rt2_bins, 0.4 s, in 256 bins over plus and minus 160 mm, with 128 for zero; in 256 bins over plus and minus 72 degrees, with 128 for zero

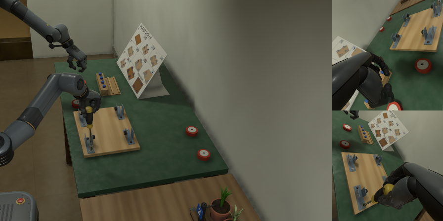R 529 -134 1041, -1 -2 -100, 70 72 -2, 24, tips 20 27 126, 25 66 126, 6 67 121, -14 43 56. L 494 373 945, 1 1 -100, -86 50 0, 8, tips 17 -29 107, 25 -64 109, 6 -44 75, -13 -40 67. Base. Camera 485 -1477 2022, 22 78 -58, 97 -20 9

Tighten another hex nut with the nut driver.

0 130 131 129 129 128 37 232 128 128 128 128 128 128 128 128 128 128 128 128 128 128 128 128 128 128 233 128 128 128 128 128 128 128 128 128 128 128 128 128 128 128
